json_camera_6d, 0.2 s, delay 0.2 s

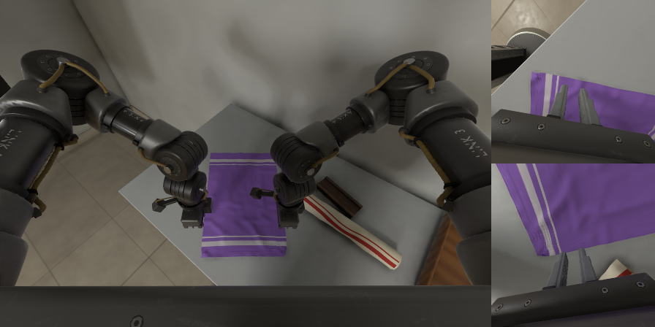R 110 171 619, 1 60 80, 0 -80 60, 20. L -139 171 619, -2 61 79, 0 -79 61, 20. Base. Head 0 54. Camera 672, 0 -59 -81
{"right": {"position": [0.110, 0.171, 0.619], "rotation": [-1.000, 0.007, 0.008, -0.001, -0.803, 0.596], "gripper": 0.020}, "left": {"position": [-0.139, 0.171, 0.619], "rotation": [-1.000, -0.011, -0.015, 0.000, -0.794, 0.608], "gripper": 0.020}, "base": [0.000, 0.000, 0.000], "head": [-0.002, 0.944]}

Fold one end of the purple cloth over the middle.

{"right": {"position": [0.109, 0.090, 0.675], "rotation": [-1.000, 0.002, 0.002, -0.001, -0.808, 0.589], "gripper": 0.026}, "left": {"position": [-0.136, 0.091, 0.675], "rotation": [-1.000, -0.001, 0.000, 0.001, -0.811, 0.585], "gripper": 0.024}, "base": [0.000, 0.000, 0.000], "head": [-0.001, 0.942]}
